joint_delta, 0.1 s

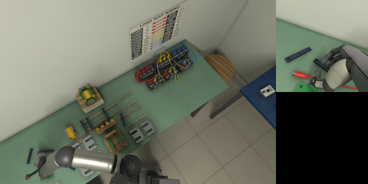R joints 109 8 16 80 70 43 -8, 637 -187 62, 46 13 -88, 31 -95 2, 10, tips 15 23 91, 14 55 92, 5 36 62, -8 34 55. Torso joints 798. Base. Camera 36 -124 1329, 1 -40 -92, -100 -4 1

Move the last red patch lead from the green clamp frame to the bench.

R454491501450496494501499t500500500i501500500m500500500r500500500 B500500500
